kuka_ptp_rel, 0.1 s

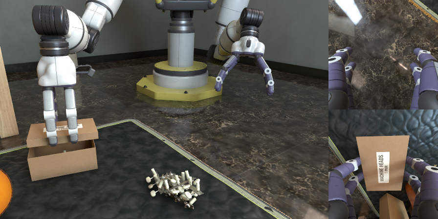R joints 58 21 -11 67 23 -102 -13, 917 -539 140, 6 -2 -100, 97 25 5, 140, tips 29 -83 235, 29 83 235, -29 84 235, -29 -82 234. L joints 10 -14 -7 132 -6 -102 66, 604 198 164, 39 -17 -91, -40 -92 0, 202, tips 29 117 235, 29 -117 235, -29 -117 235, -29 117 235. Torso joints 111. Camera 1743 -287 505, -93 9 -35, 10 99 0

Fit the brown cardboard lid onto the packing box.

R: PTP_REL {A1 -0.03, A2 -0.10, A3 -0.08, A4 -0.49, A5 -0.09, A6 0.50, A7 -0.08}
R: GRIP(125.1)
